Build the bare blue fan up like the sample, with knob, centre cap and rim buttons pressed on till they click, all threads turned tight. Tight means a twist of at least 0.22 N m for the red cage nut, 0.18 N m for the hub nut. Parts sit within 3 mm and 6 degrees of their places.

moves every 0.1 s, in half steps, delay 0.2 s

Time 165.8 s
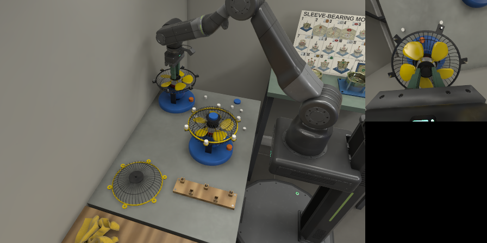C544 R487675509500600500440500420028e546569454

R504498498498614500500
R504498498500616500500
R504498498500616500500
R504498498500614502500
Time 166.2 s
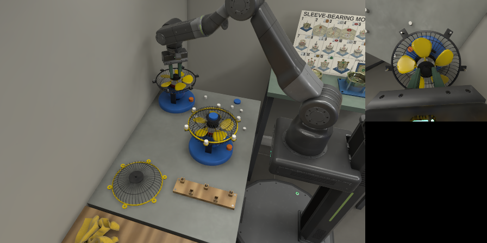C544 R487675509500600500400500491028e546569454

R504498498500614502500
R504498498500614502500
R502498498500614500500
R502498498500614500500
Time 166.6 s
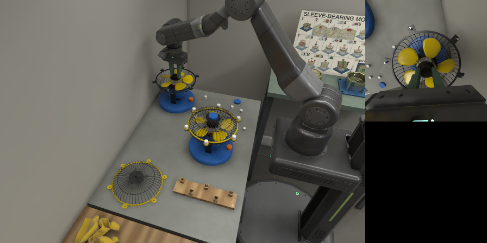C544 R487675509500600500420500560028e546569455

R502498498500616500500
R502498498500614500500
R502498498500606500500
R502498498500568500500
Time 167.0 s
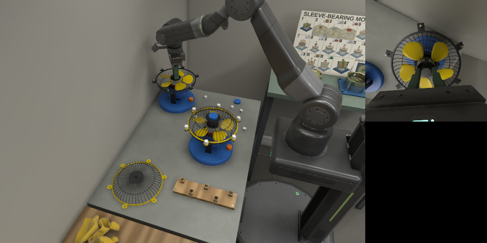C544 R487675509500600500492500600028e546569455

hold
R502498498500504500500
hold
hold
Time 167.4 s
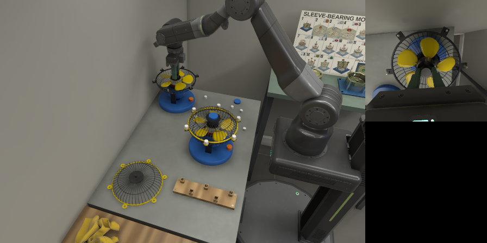C544 R487675509500600500532500595028e546569455

R502498498500500500511
hold
hold
hold
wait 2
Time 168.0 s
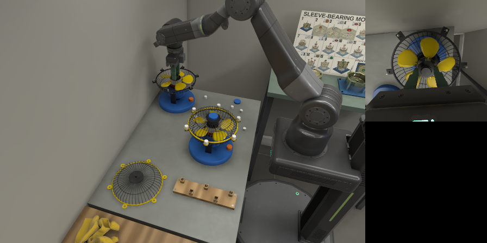C544 R487675508500600500532500595039e546569455

R502500500500454500500
R502500500500406500500
R502498498500388500500
R502498498500386502500
R502498498500386502500
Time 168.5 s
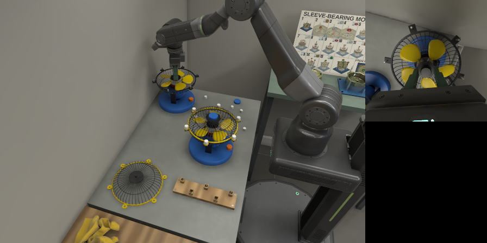C544 R487675509500600500479500598039e546569455

R502498500500386500500
R500498498502386500500
R500498498500386500500
R502498498500386500500
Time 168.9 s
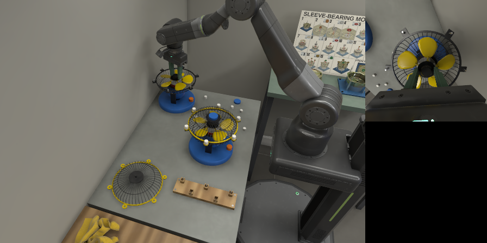C544 R487675509500600500419500558039e546569455

R502498500500388500500
R502498498500388500500
R502498498500386500500
R502498498500386500500
